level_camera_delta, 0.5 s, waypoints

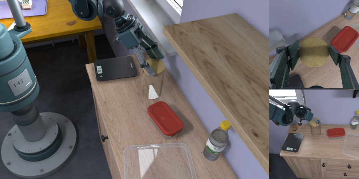R 96 705 810, 57 81 -16, -28 1 -96, 97. Camera 896, 1 73 68, 100 -2 0

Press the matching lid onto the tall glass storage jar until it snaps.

R500503500500500500528
